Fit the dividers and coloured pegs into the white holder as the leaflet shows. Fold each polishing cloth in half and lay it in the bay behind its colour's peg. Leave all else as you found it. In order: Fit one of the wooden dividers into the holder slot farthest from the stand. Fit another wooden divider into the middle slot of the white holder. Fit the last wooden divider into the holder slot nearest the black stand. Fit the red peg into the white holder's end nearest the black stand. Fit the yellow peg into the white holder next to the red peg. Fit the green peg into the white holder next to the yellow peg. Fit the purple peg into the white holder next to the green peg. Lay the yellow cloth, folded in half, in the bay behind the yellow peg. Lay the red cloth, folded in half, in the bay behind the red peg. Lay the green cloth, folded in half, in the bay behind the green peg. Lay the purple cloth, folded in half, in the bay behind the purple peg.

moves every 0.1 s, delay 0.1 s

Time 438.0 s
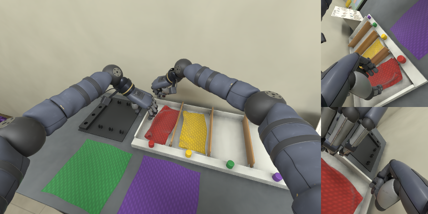C542 R500620401507597523404500529000t521544580i517548625m506543575r490540566l477538560e570570324 L483619367505599515404500529031t515476624i521430625m504430625r487430622l472427609e420572302 E490542

Rt495468543i500544503m498522542r498512541l501501526
Rt495449535i503543499m498555545r497544553l497525546
Rt496453517i505532496m499554530r497561542l493560538
Rt498470500i504518496m500538509r499551517l493558519
Rm500519500r500530501l497540498
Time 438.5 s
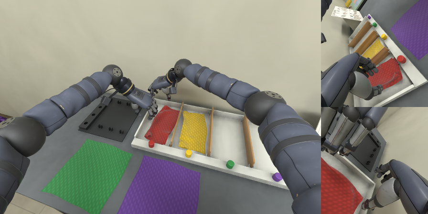C542 R500621401507597523404500529086t516495625i520600626m504593626r487586624l473575609e569570324 L483619367505599515404500529031t515476624i521430625m504430625r487430622l472427609e420572302 E490542

Rr500514498l500517494
hold
Rt500499500
Rr500500499 Lm500499500r500499500
R497499498 L497500497
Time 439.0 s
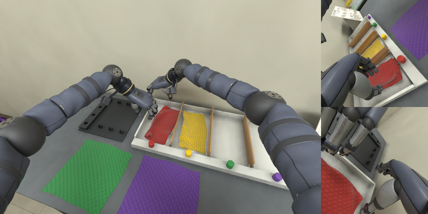C542 R500621401507597523404500529096t515488623i521606624m504606626r487607622l472604603e569570324 L483619367505599515404500529031t515476624i521430625m504430625r487430622l472427609e420572302 E490542

R494499495499500500500t500503501i500498501m500498500r500497500l500499501 L493500493499500500500t500501500i500499500m500498500r500498500l500499500
R488499490498500500500 L487500488m500499500e482499495
R482499486498500501500i500497501m500497500r500496500 L482499483498501501500t500503500i500497500m500498500r500498500l500498500
R477498482497500501500t500502501i500497501m500499500l500498501 L476499479t500502500
R474498478496501501500t500507502i500495502m500498500r500495500l500497502e494496502 L473499475498500500500t500503500i500497500m500497500r500498500l500497500
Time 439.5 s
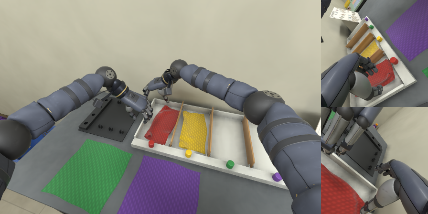C542 R494620396506598520404500529096t515490624i521603625m504604625r487603622l472602604e569570324 L476619361504599513405500530034t515478624i521428625m504428625r487428622l472426609e413571299 E490542

R472498477496501501500t500505501i500495500m500495500e494495501 L471500473497500500500m500498500
R471499477496500502500t500504500i500498500r500495500l500497502e491496502 L470500473497501501500t500503500i500498500m500497500r500497500l500497500
R471499477496500502500m500495500r500496500e489498502 L471500473497501501500i500498500
R472499476496501501500t500502499i500501498m500495500r500495500l501497501 L471500472497501501500t500503500i500498500m500498500r500497500l500498500
R472501475497501501500t500504500i500497498m500495500r500496500l500498501 L471501471497501501500i500498500
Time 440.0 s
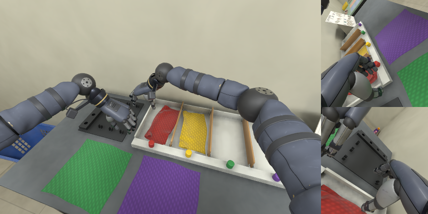C542 R479619384504599513405500530085t515496625i521595627m504598625r487596622l472596607e564568325 L461619346503600509405500531041t515481624i521425625m504425625r487424622l472422609e395572289 E490542

R471502474497501502500t500505500m500495500r500495500l500497501 L472503471t500502500i500498500m500498500l500498500e473499475
R470504472497501501500t500505500i500499499m500495500 L473505470498500500500e474498474
R470506470497500501500t500504500i500496500m500495500r500495500l500497501 L473506469497501500500t500502500i500498500r500499500l501498500
R470507469498500501500t500504500i500495500m500495500l500498501 L473508468497501500500m500499500
R470508469498501502500i500498500m500499500r500496500l500496501 L474508468498501500500m500499500r500498500l500498500
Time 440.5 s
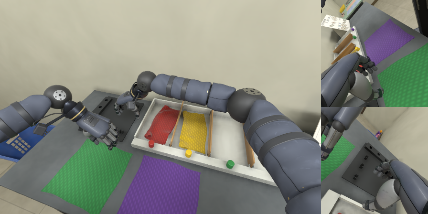C542 R462622368502600507405500532072t515503624i521591625m504590625r487589622l472591608e558569326 L445622329502600505405501532046t514484624i521422625m504422625r487422622l472420609e380572275 E490542

R470507469497501502500t500509500i500497500m500498500r500497500 L474508467498501500500m500499500l500499500
R470508469497501501500t500504500i500495500m500495500r500495500l500495500 L474508467498501500500t501502500i500499500m500498500r500498500l500499500
R470508469498501501500t500504500i500495500e480502498 L474508468498501501500l500499500
R471508469498501501500t500503500i500495500m500495500r500496500l500497500e479501498 L475508469498501501500i500498500
R474506473498501501500t500502500i500499500m500499500 L478507472497501500500t500501500l500499500
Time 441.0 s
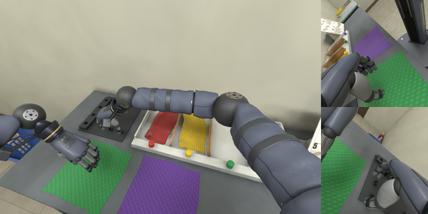C542 R446626351500600503406499534060t515509625i521584625m504584625r487583622l472585609e548571325 L431626312502600502406501533050t515486624i521421625m504420625r487420622l472418609e370572257 E490542

R479506477498501501500t500507500i500497500m500499500r500498500l500498500 L481506476
R485504484t499500500i501500500 L486504483499501500500
R490502490t500506500i500496500m500497500 L492503489
R495501495500500501500t500499500i500498500 L497501495
Rt500505500i500497500m500499500 L499500499499500500500
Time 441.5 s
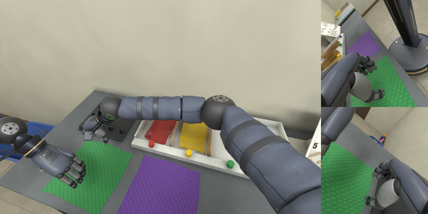C542 R437628342499600501406499535052t515515625i521581625m504582626r487581622l472583609e540573323 L423629301502600500406502535051t515486624i521420625m504420625r487420622l472418609e365571245 E490542

Rt500498500i501500500m500499500
Ri500501500
Ri500501500 E502500
E517505
E545515
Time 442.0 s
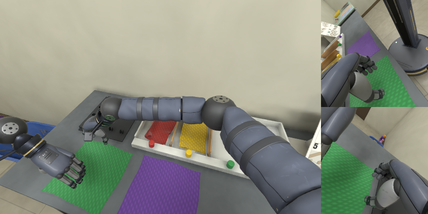C542 R437628342498600501406498535051t515514625i521580625m504580626r487581622l472583609e540573323 L423629302502600499406502535051t515486624i521420625m504420625r487420622l472418609e365571246 E490542

E576525
E596532
E596532
E575525
hold
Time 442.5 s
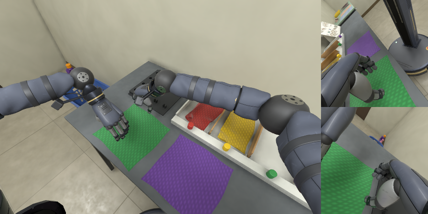C550 R488626359499600501428498570052t515513625i521580625m504580626r487581622l472583609e574570301 L459626328502600498428502570051t515486624i521420625m504420625r487420622l472418609e383568300 E514550

hold
hold
hold
hold
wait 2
R500501500 L500502500
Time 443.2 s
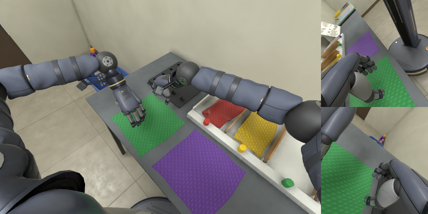C552 R501625360499600501436498577052t515513625i521580625m504580626r487581622l472583609e581570293 L470625332502600498436502577051t515486624i521420625m504420625r487420622l472418609e391567312 E520552

R500507500e500506500 L500508500e500504501
R500516500e500515500 L500516499e500513501
R500523500e500522500 L500522500e500520500
R500526500e499524500 L500526500e500523500
R500525500e499524500 L500525500e500523500
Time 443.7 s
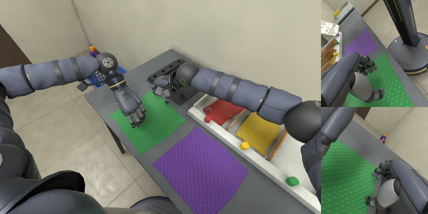C552 R501626360499600501436498577052t515513625i521580625m504580626r487581622l472583609e581569293 L469626332501600498436502577051t515486624i521420625m504420625r487420622l472418609e391565312 E520552

R500522499e500523500 L500522500e500522500
R500520499e500521500 L500520500e500521500
R501517500e500518500 L500517500e500519500
R501510500e501512501 L500509500e499514500
hold
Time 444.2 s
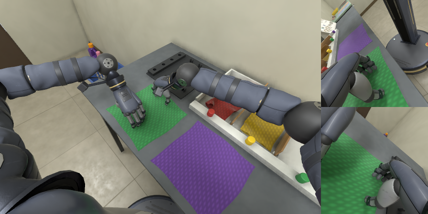C552 R501626360499600501436498577052t515513625i521580625m504580626r487581622l472583609e581570293 L469626332502600498436502577051t515486624i521420625m504420625r487420622l472418609e391566312 E520552

hold
hold
hold
hold
R500503500 L501503499
R500505500 L501505499500500501500
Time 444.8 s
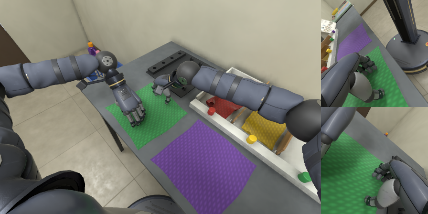C552 R501625360499600501436498577052t515513625i521580625m504580626r487581622l472583609e581569293 L469625332502600498436502577051t515486624i521420625m504420625r487420622l472418609e391566312 E520552

R500505500 L501505499
R500504500 L500504500
R500503500
R500503500 L499503500
hold
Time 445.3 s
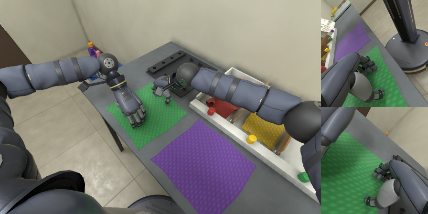C552 R501626360499600502436498577052t515513625i521580625m504580626r487581622l472583609e581570293 L470627332501600498436502577051t515486624i521420625m504420625r487420622l472418609e392567313 E520552

hold
Rt500505500i500495500m500495500r500495500l500495500 L500503500500500500500t500495500i500505500m500505500r500505500l500504500
hold
R500503500i500495500m500495500r500495500l500495500 Li500505500m500505500r500506500l500504500
Rt500505500i500495500m500495500r500495500l500495500 L499503501t500495500i500505500m500505500r500506500l500505500
Ri500495500m500495500r500495500l500495500 Li500505500m500506500r500506500
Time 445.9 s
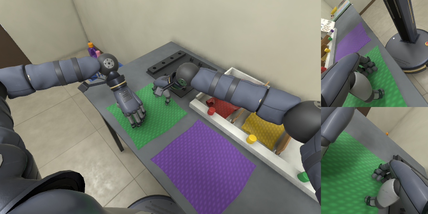C552 R501626361499600501436498577046t515514625i521576626m504576626r487577622l472578609e581570293 L470627332501600499436501577048t515486624i521424625m504421626r487425622l472421609e391567313 E520552

Rt500505500i500494500m500495500r500495500l500495500 Lt500495500i500505500r500506500l500505500
Rt500506500i500494500m500495500r500495500l500495500 Lt500495500i500505500m500501500r500506500l500505500
Ri500494500m500495500r500495500l500495500 Lt500494500i500505500r500506500l500505500
Rt500507500i500494500m500495500r500495500l500495500 Li500505500r500506500l500505500
Rt500502500i500494500m500494500r500495500l500495500 Lt500499500i500506500r500506500l500505500
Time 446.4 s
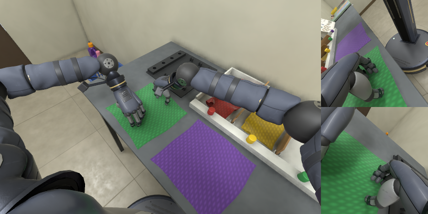C552 R501626361499600501436499577038t515515625i521567626m504568626r487569622l472570609e581570293 L470627332501600499436501577042t515484625i521431626m504422626r487434622l472429609e391567313 E520552

Ri500494500m500494500r500495500l500495500 Li500506500r500506500l500505500
Ri500494500m500494500r500495500l500495500 Li500507500r500506499l500505500
Ri500494500m500494500r500495500l500495500 Lt501494499i500504499m500502499r500495499l500499500
Ri500494500m500494500r500495500l500495500 Lt501489499i499506498m500503499l500498500
Ri500494500m500494500r500495500l501495500 Lt501488498i499507497m500504499r501494500l500498500
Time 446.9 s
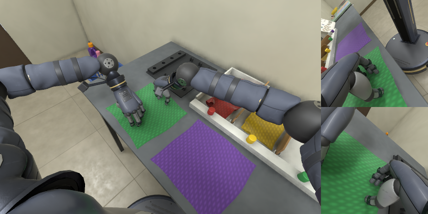C552 R501626361499600501436498577029t515514625i521558626m504559626r487561622l472562609e581570293 L470626332501600498436502577039t515483625i521434627m504423626r487442621l472436609e391567313 E520552

Ri500494499m500494499r500495500l501495500
Ri500493499m500494499r500495500l500495500 Lt501492499i500507499m500502500r500501500l500501500
Ri500494499m500495500r500495500l500495500
Rm500496500r500495500l500495500 Lm500502500l501502500
Rt501510499i500499500m499500500r500493500l500494500 Lt500495499i500504499m500502500r500502500l501502500
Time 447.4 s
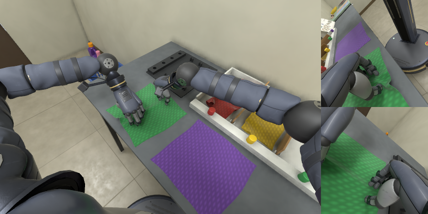C552 R501626361499600501436499577021t515514625i521549625m504550625r487554622l472555609e581570293 L470627332501600499436501577025t515474623i521440625m504427625r487436621l472434609e391567313 E520552

Rt501515498i500497499m500499499 Lt500495499m500503500r500503500l500503500
Rt501519497i499495498m500498499 Li500504499
Rt501517498 Ll500502500
Rt501512498m500497499 Lm500502500r500501500
Rt500508499m500497500 Lt500498500i500503500m500502500r500501500l500501500
